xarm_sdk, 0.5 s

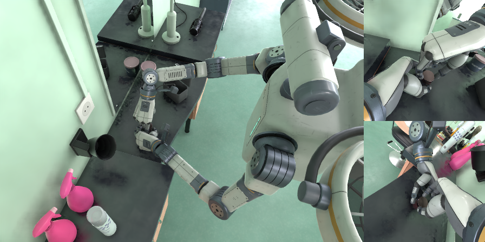R 476 -45 48, 1 -1 -100, -7 100 -1, 20, tips 14 21 125, 15 67 125, 7 44 65, -10 42 58, -22 41 53. L 481 -44 20, 17 -79 -59, -98 -21 0, 29, tips 15 -24 124, 23 -68 125, 6 -68 125, -10 -43 56, -22 -42 51. Camera 228 479 973, 11 -54 -84, -96 -28 5
right.set_servo_cartesian([476.0, -44.7, 48.2, -179.3, 0.6, -175.8])
right.set_gripper_position(174)
right.move_thumb(13.7, 21.2, 124.5)
right.move_index(14.8, 67.3, 124.9)
right.move_middle(6.7, 44.4, 65.0)
right.move_ring(-10.0, 42.1, 58.0)
right.move_little(-22.0, 41.0, 52.6)
left.set_servo_cartesian([481.2, -43.9, 19.9, -179.9, -54.0, -77.9])
left.set_gripper_position(260)
left.move_thumb(14.8, -23.8, 124.3)
left.move_index(23.4, -67.9, 125.0)
left.move_middle(6.3, -68.4, 125.0)
left.move_ring(-10.0, -42.8, 55.7)
left.move_little(-21.8, -41.6, 50.6)

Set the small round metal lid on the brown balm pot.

right.set_servo_cartesian([478.7, -45.8, 48.2, -179.4, 0.5, -191.5])
right.set_gripper_position(41)
right.move_thumb(15.7, 29.2, 123.5)
right.move_index(15.8, 60.9, 123.4)
right.move_middle(6.7, 44.5, 65.2)
right.move_ring(-10.3, 42.3, 57.5)
right.move_little(-21.8, 41.0, 52.7)
left.set_servo_cartesian([481.6, -44.2, 19.4, -179.9, -54.0, -77.8])
left.set_gripper_position(127)
left.move_thumb(15.9, -39.4, 120.4)
left.move_index(22.5, -61.0, 123.1)
left.move_middle(6.1, -62.5, 123.0)
left.move_ring(-10.3, -42.2, 56.0)
left.move_little(-21.2, -41.2, 50.9)
